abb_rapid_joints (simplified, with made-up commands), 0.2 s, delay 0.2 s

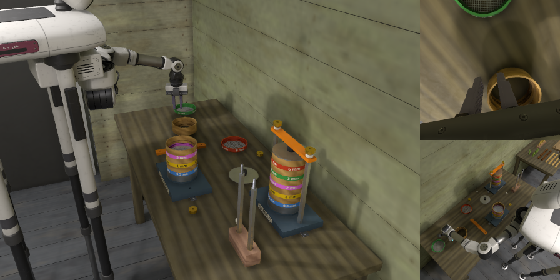R joints -75 97 108 84 80 73 -65, 714 333 860, 0 -1 -100, 85 -53 1, 24. Torso joints 665. Base. Camera -88 -1309 1673, 45 75 -49, 85 -52 0
MoveAbsJ [-75.1,97.2,107.6,83.9,80.3,73.2,-64.5], v10, fine, tool0;
g_MoveTo 24.1;
Set_torso [665.2];
Set_base [0.0,0.0,0.0];

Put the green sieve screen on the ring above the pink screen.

MoveAbsJ [-69.7,93.4,108.8,65.1,78.3,74.0,-70.0], v400, fine, tool0;
Set_base [-0.2,0.3,0.0];
